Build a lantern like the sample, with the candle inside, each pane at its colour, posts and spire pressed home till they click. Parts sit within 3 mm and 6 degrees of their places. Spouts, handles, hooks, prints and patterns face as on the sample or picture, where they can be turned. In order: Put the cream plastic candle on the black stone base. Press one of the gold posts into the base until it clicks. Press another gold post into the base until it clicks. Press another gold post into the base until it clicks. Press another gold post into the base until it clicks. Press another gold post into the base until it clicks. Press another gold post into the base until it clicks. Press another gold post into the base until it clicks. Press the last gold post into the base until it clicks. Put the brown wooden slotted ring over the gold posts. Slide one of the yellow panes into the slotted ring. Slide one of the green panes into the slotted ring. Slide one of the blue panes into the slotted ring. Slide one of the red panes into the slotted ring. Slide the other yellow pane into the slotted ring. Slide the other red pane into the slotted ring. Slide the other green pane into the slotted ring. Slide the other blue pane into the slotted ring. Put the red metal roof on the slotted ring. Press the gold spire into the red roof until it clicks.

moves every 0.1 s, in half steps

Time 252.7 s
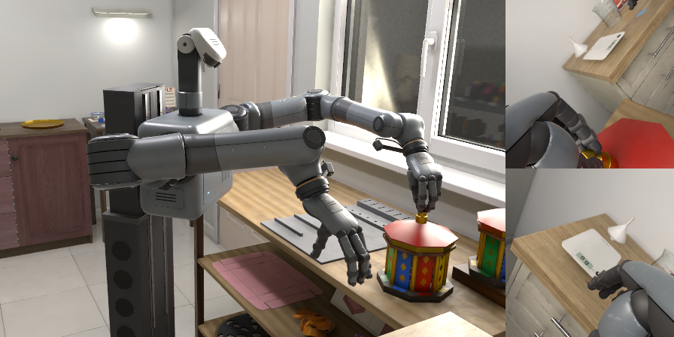C515 R541611478500600501565500424096t517487622i529606623m506607625r482607621e441559465 L608612562509599490485512598005t517465623i524445625m506441625r486458556e553563665

L500532500
L500538500
L500538500t503476490i499513494m500514493
hold
hold
L502514500e500496498
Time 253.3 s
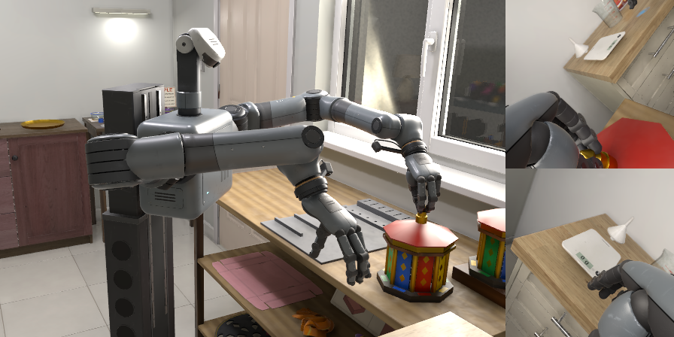C515 R541611478500600500565500424096t517487622i529606623m506607625r482607621e441559465 L608612562510599489485513598005t516465622i524445624m506441625r486458556e553563665

L502492500e499488496
L502490500
L500490500
hold
hold
